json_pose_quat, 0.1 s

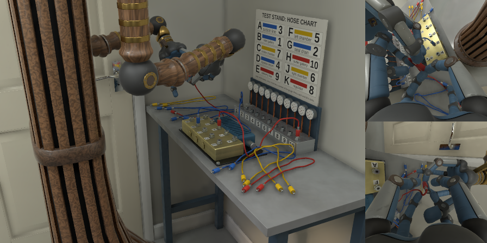R 408 161 1086, -20 80 -56, 59 56 58, 41, tips 0 -31 179, 30 0 179, 0 29 179, -29 0 178. L 398 191 1051, 17 -69 -71, -97 -25 0, 0, tips 0 9 162, 115 0 177, -1 -9 162, -115 0 177. Camera -202 -1204 1485, 35 86 -38, 92 -39 -3
{"right": {"position": [0.408, 0.161, 1.086], "rotation": [0.233, -0.236, -0.852, -0.406], "gripper": 0.041, "thumb": [0.000, -0.031, 0.179], "index": [0.030, 0.000, 0.179], "middle": [0.000, 0.029, 0.179], "ring": [-0.029, 0.000, 0.178]}, "left": {"position": [0.398, 0.191, 1.051], "rotation": [0.236, 0.731, -0.565, 0.302], "gripper": 0.000, "thumb": [0.000, 0.009, 0.162], "index": [0.115, 0.000, 0.177], "middle": [-0.001, -0.009, 0.162], "ring": [-0.115, 0.000, 0.177]}}

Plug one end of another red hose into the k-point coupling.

{"right": {"position": [0.404, 0.170, 1.076], "rotation": [0.233, -0.236, -0.851, -0.407], "gripper": 0.032, "thumb": [0.000, -0.026, 0.179], "index": [0.025, 0.000, 0.179], "middle": [0.000, 0.023, 0.179], "ring": [-0.025, 0.000, 0.179]}, "left": {"position": [0.398, 0.190, 1.051], "thumb": [0.000, -0.002, 0.152], "middle": [0.000, 0.008, 0.147]}}
